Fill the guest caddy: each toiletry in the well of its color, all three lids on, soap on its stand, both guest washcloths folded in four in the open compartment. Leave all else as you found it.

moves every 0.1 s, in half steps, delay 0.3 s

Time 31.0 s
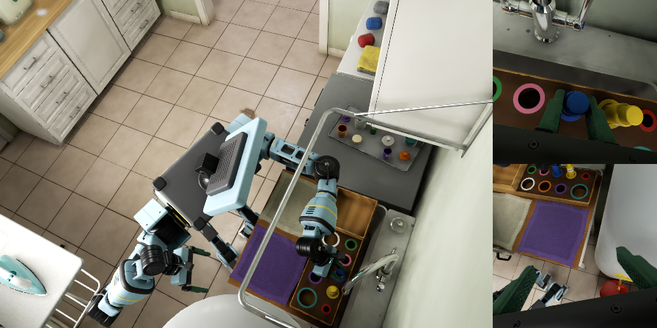C561 R414829324557582500501500400110e326829296 L528885330551582474455500411029e522842418

hold
hold
L500502500500500500516
hold
hold
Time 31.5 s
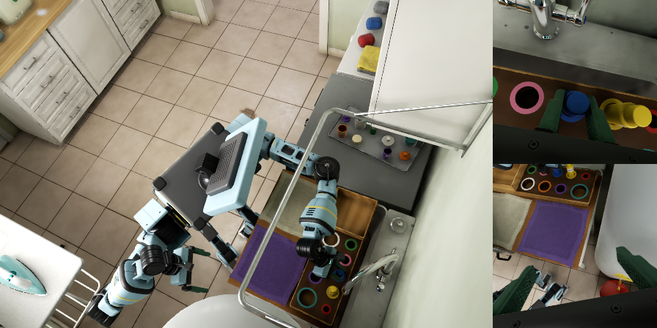C561 R414829324557582500501500400110e326829296 L528887330551582474455500411029e522844418

hold
L498496502
L494490503
L489480505
L485470506
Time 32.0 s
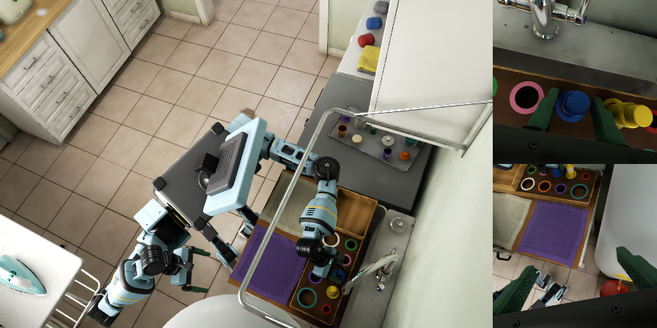C561 R414829324557582500501500400110e326829296 L528887330551582474455500411045e522844418

L483466508
L483466508e500476502
L485470508
L487478507
L494486503
